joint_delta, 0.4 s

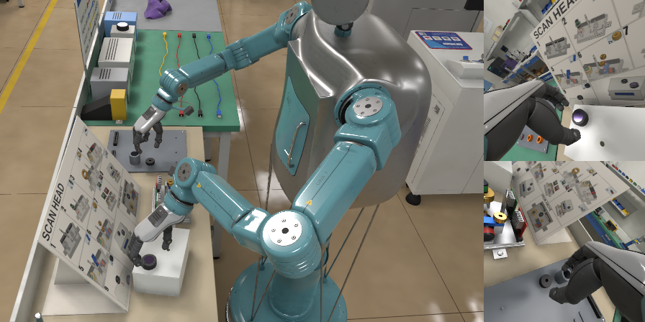R joints 33 44 -45 100 42 -54 14, 496 -224 869, 0 0 -100, 89 45 0, 26, tips 15 18 125, 15 75 125, 6 44 74. L joints 67 46 -85 111 30 -87 98, 492 237 929, 0 -1 -100, -87 -50 0, 51, tips 15 -14 124, 24 -80 125, 6 -79 125. Torso joints 373. Base. Camera 478 917 1775, -19 -74 -64, -98 17 9

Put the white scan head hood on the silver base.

R499499499498500502499501t500500500i500501500m500500499 L483433534440515366636500t500500500i500500500m500500500 T501 B500500500
